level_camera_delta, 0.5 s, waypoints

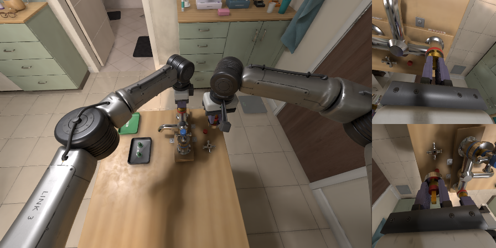R 104 413 305, 0 100 0, -99 0 -16, 21. L -19 476 426, 0 100 0, -7 0 100, 10. Base. Camera 592, 0 83 56, 100 0 0

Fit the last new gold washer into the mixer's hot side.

R500499500500500500479 L500501500500500500516 B500500500
